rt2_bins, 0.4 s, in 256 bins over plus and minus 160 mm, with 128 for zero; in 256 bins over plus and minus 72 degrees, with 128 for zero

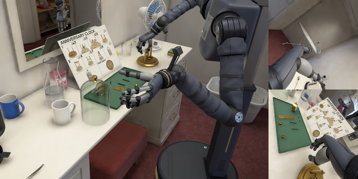R 419 -338 136, 5 0 -100, 93 37 5, 22, tips 15 29 124, 23 65 126, 6 66 125, -10 40 66, -21 39 59. L 447 561 390, 97 20 12, 19 -98 10, 96, tips 15 12 123, 21 -106 124, 4 -106 125, -13 -107 122, -28 -104 102. Camera 373 1229 762, 5 -86 -51, -99 -9 5

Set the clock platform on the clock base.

0 128 128 128 128 128 128 103 128 100 128 124 157 128 128 110 98 128 128 128 128 128 128 128 128 128 128 128 128 0 128 128 128 128 128 128 128 128 128 128 128 128 128 128 128
